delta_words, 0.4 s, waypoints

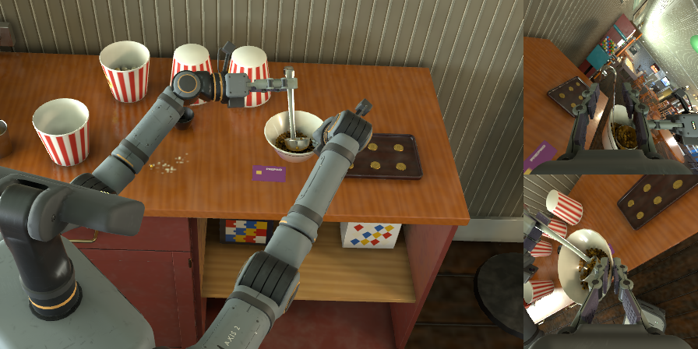R 176 986 987, -10 78 62, 74 47 -47, 6. L 98 940 1130, 98 7 18, 18 -72 -67, 40. Camera 2125, 3 74 67, 100 -4 0

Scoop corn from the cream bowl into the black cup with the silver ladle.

R up 2 tipaway 0 close 6 L right 1 near 8 tipaway 2 ccw 3 tipleft 6 close 40
